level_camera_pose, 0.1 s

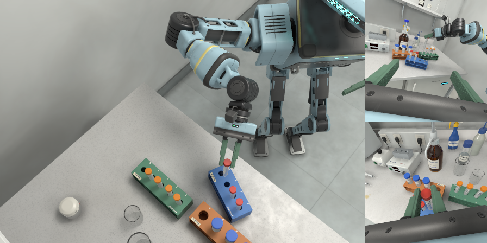R 84 920 360, -22 52 -82, -97 -5 23, 21. L 481 915 523, -92 10 -38, -39 -6 92, 110. Camera 1175, -4 88 47, 100 4 0
R521730340478552418403495523021 L620729381408510462461494592110

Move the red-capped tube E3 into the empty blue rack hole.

R523736340478553418403495523016
